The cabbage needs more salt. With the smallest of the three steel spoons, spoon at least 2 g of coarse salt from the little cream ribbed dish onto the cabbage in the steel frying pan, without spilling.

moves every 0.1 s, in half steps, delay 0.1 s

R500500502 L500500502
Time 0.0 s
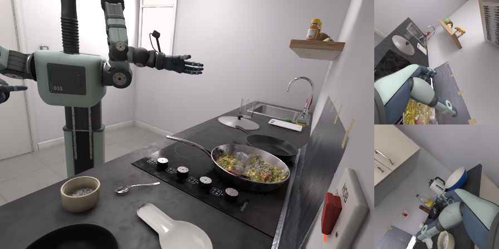C519 R390536370596483476479519404081t513490603i518589604m503590605r489590602e298504401 L509504437584487448447470421081t513510603i518411604m503411605r489410602e423458467

Lm500501500
R499498504 Li498500500m500516499r500509501
R499498504 Li496500500m500537488r500536496
L499498504i496500500m501547468r502554473
Li497500500m502536463r502545457
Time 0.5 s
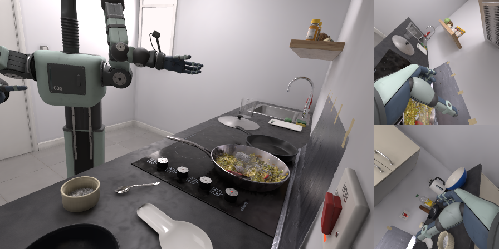C519 R389536370596483476479519404081t513490603i518589604m503590605r489590602e298504401 L509504437584487448447470421069t513510603i514411604m504446594r489445597e423458467

Lm502517472r502522461
hold
Lm500502494
Lm500500496r500499496
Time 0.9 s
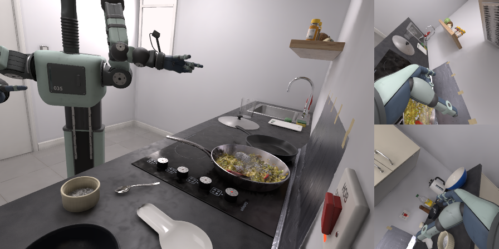C519 R389536370596483476479519404081t513490603i518589604m503590605r489590602e298504401 L508504437584487448447470421061t513511603i513411604m505463565r491467559e423458467

L500500500500502500500t500497501i500503501
L502502498t500493501i500507501e494504489
L506510489504508499500t500491499i500510498e490508477
L511516476508516497500t500489494i500510493e500510472
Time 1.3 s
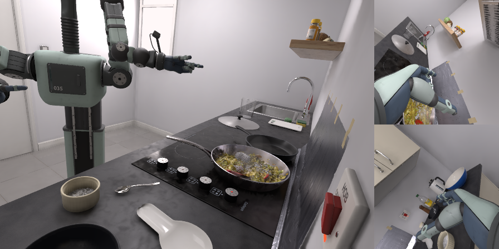C519 R389536370596483476479519404081t513490603i518589604m503590605r489590602e298504401 L509505436583487446444471422051t513504604i513419605m505463563r491466556e422459465

L517526465512522496500t500489489i500510489
L524534456514528498500t500489488i500509489
L528538447516532498500t500490491i500509493
L528540445516534496500t501490495i501510496
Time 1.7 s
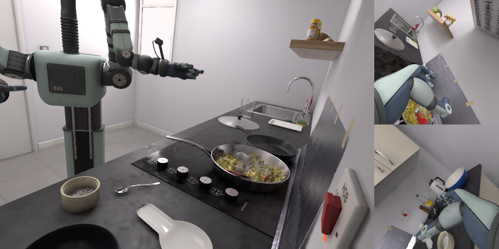C519 R389536370596483476479519404081t513490603i518589604m503590605r489590602e298504401 L513511425570492430430479432030t513490592i513432593m505463563r491466556e429461460

L526540445518536495500t501490498i501510499
L524540448518536495500t500495500i500505500
L521540450518536495500t500498500i500504500
L514542455518534497500
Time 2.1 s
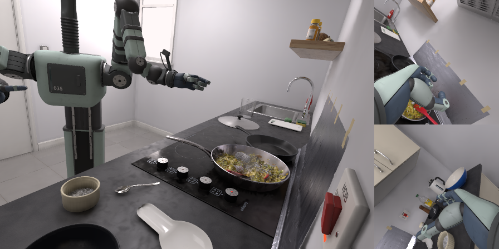C519 R389536370596483476479519404081t513490603i518589604m503590605r489590602e298504401 L518521412549500413414489451018t513482591i514440592m505463563r491466556e443464459

L504538461516534498500e556504536
L497536466516532496500t500497500e534502525
L491534469516532496500t500497499i500504499m500500499r500500499e527506516
L489534469516532496500t500501500i500501500m500501500e529510506
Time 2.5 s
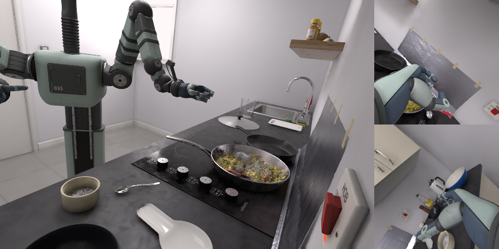C519 R390536370596483476480519404081t513490603i518589604m503590605r489590602e298504401 L517530404528509404404495472015t514480591i514442591m505463562r491466556e452465465

L489534469516532496500t501499500e533518491
L489538467518534497500e537528478
L487540466518534497500i500499500e543532475
L485538466518536495500t500499500m500499500e545536479
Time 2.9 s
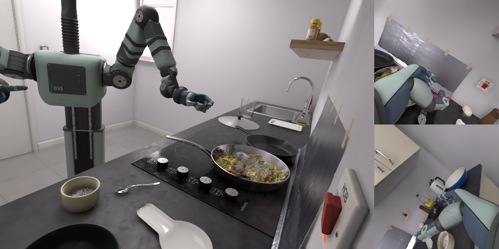C519 R390536370596484476479519404081t513490603i518589604m503590605r489590602e298504401 L515538397505520402400499495013t514479591i514443591m505464563r491466555e460470462

L481538466518538495500
L479538469518538495500
L479540471518536495500
L477540471518536495500
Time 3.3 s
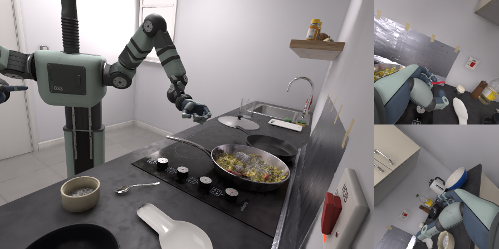C519 R390536370596484476479519404081t513490603i518589604m503590605r489590602e298504401 L510547390480532407402502522014t514479591i514442591m505463563r491466555e468477458

L477540471516536498500e528532488
L477538471516534498500e525532488
L477538471518534495500e519532481
L477538471518534495500e514534474
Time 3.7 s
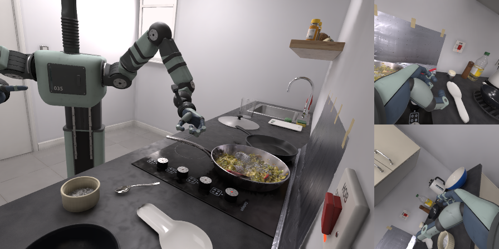C519 R390536370596484476479519404081t513490603i518589604m503590605r489590602e298504401 L505556384459543420411500546014t514479591i514442591m505463563r491466555e473483455

L475540469518534495500
L475538471516534498500
L475538471516534498500
L476540473518536495500
